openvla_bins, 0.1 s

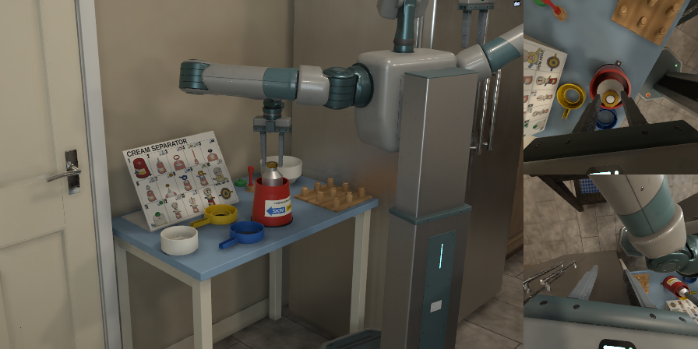R 743 -461 2226, 0 95 31, -86 16 -48, 60. L 38 -42 2259, 1 95 31, 98 6 -21, 48. Base. Camera 883, 0 -95 -32

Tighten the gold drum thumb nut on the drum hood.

128 128 128 128 128 128 119 128 128 128 129 91 116 95 128 128 128
